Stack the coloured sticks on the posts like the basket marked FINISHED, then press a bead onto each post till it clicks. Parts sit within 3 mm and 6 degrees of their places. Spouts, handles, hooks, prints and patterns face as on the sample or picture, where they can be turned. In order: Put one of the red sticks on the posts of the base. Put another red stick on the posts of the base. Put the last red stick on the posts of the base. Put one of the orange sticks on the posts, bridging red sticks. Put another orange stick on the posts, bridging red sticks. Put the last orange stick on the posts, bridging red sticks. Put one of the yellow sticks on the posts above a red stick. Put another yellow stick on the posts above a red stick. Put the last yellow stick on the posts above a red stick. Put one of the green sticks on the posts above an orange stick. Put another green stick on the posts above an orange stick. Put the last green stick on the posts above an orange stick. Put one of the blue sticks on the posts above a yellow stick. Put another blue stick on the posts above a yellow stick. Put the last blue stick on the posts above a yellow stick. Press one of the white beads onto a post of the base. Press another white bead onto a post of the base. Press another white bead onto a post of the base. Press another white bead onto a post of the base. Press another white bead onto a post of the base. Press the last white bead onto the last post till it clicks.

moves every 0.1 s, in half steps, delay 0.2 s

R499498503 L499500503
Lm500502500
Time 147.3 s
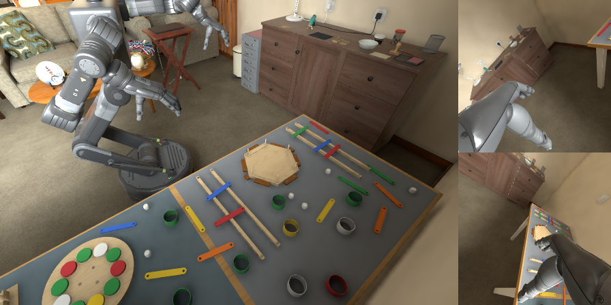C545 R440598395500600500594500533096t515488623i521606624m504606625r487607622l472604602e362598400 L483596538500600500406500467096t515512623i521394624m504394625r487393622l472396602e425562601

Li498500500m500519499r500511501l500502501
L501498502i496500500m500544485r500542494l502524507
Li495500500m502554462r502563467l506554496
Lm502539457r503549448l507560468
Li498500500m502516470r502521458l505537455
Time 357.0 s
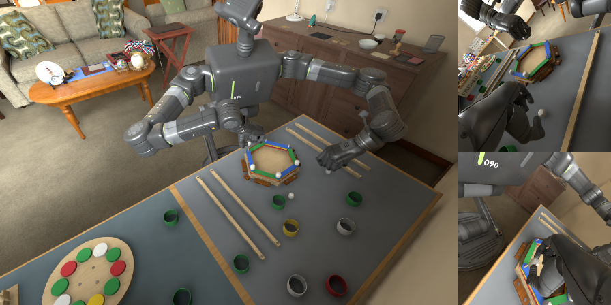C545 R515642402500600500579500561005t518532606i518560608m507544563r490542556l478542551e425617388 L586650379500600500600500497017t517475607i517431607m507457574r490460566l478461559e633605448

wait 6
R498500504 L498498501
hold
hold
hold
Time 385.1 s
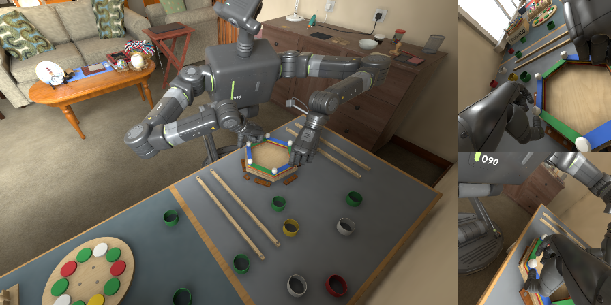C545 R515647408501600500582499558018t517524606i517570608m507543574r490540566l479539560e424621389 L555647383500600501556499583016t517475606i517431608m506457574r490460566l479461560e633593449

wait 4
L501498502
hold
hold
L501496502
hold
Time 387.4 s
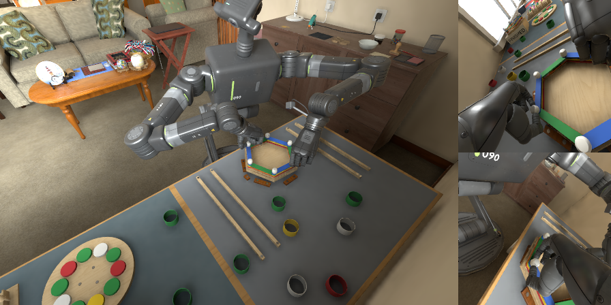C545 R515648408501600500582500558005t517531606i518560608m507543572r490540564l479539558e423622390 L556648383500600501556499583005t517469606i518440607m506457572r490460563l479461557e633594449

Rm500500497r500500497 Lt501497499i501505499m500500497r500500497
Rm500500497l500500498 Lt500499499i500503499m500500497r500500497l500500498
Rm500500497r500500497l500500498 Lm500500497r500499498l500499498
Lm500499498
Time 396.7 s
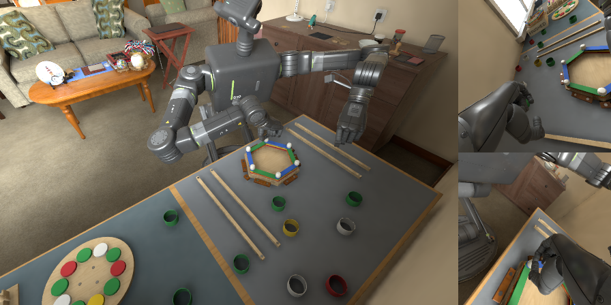C545 R534647416501600500580499561000t518540603i520551605m507544566r490542558l478541553e444621383 L587626386500600500546500589017t517475607i517430608m506456574r490460566l479461560e643590471

Rl500500499
hold
R496518501t501506500i501495500
R496504501t501503502i500500502m499500502r500498503l500499501
R490482499501502502500t500499503i499504503m499499508r500498507l501499504
R479454494500506500500t500498503i499506503m500500508r500499505l501498505
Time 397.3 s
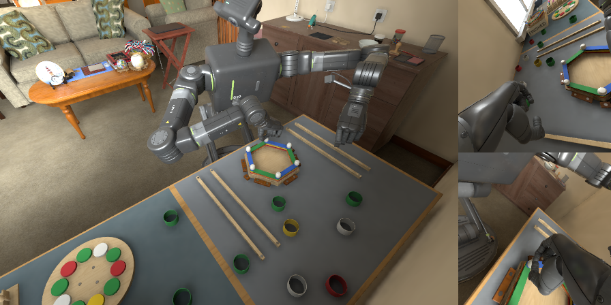C545 R534647416501600500580499561000t518540603i521551605m507545563r490543556l478542551e444621382 L587626386500600500546500589017t517475607i517430608m506456574r490460566l479461560e643590470

R455434486499514498500t500492501i499509501m500500506r500500503 L498494504
R426434475499524498500t500488501i498512500m500499504r500500502e416456517
R402448464500532500500t499484500i497515500m500499503l500500502
R393458458501536502500t499487501i498513500r500500502
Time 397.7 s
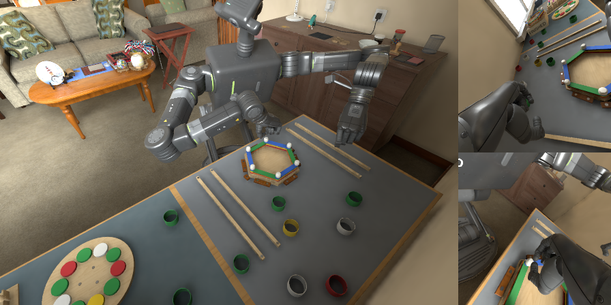C545 R529639414501600500583499556002t518535606i519559608m506545572r490541562l479540556e436616383 L588625386500600500546500589017t517475607i517430608m506456574r490460566l479461560e643590471

R393464458501538502500t499492501r500500502l500500502
R393466458501538502500t499497500
R393468458500538500500r500500502
R394470460500536500500l501500501
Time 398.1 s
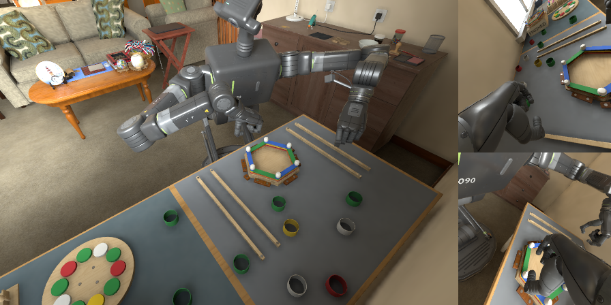C545 R506630405501600500595499531024t517520607i517574608m506544574r490541565l478540559e412611394 L587625386500600500546500589017t517475607i517430608m506456574r490460566l479461560e643590471

R404478463500532500500
R419484467501528502500
R439492476501522502500
R462498487501514502500
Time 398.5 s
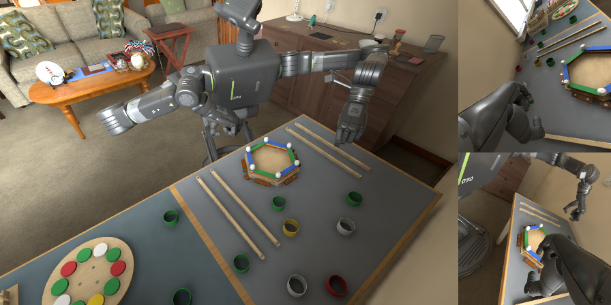C545 R489626398501600500599499512024t516520607i517574608m506544574r490541566l479539559e395607411 L587625386500600500546500589017t517475607i517430608m506456574r490460566l479461560e643590471

R482502495
hold
R500500500498500501500
hold
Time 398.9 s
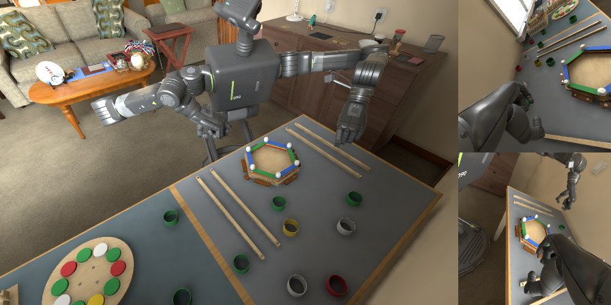C545 R482626395501600500600499503024t516520607i517574608m506544574r490541566l479539560e391606416 L587625386500600500546500589017t517475607i517430608m506456574r490460566l479461560e643590471

hold
hold
hold
hold
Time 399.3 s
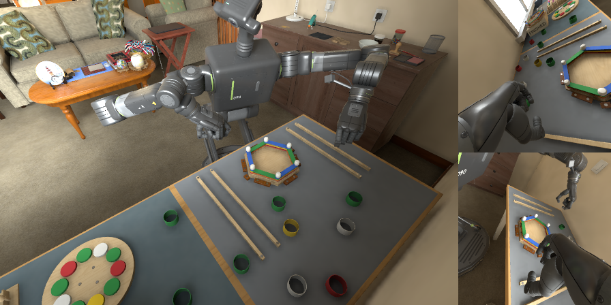C545 R483626395500600500600500503024t516520607i517574608m506544574r490541566l479539560e391606416 L587625386500600500546500589017t517475607i517430608m506456574r490460566l479461560e643590471

R501498502
hold
hold
hold
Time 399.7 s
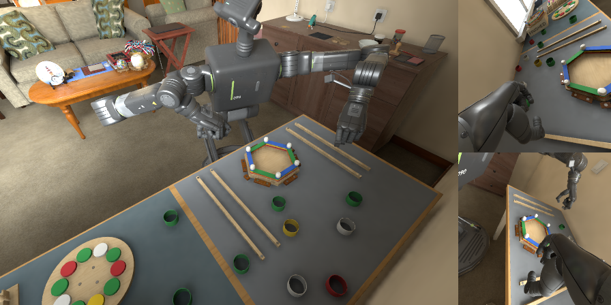C545 R483626395500600500600500503024t516520607i517574608m506544574r490541566l479539560e391607416 L587625386500600500546500589017t517475607i517430608m506456574r490460566l479461560e643590471

hold
hold
hold
hold
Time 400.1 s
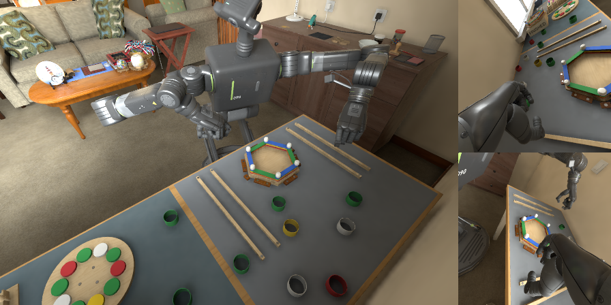C545 R483626395500600500600500503024t516520607i517574608m506544574r490541566l479539560e391607416 L587625386500600500546500589017t517475607i517431608m506456574r490460566l479461560e643590471

done
